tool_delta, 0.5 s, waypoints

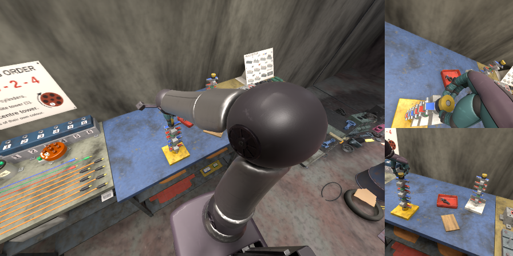R -110 486 479, -1 100 -1, -9 0 100, 25, tips 15 26 124, 24 65 125, 6 66 126, -10 42 56, -22 41 51. Base. Head -19 48. Camera 1638, 0 75 66, 100 0 0

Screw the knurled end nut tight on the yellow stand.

R498500499499499622486t502521494i498488496m500488496r500500500l501499501 B500500500 E500500
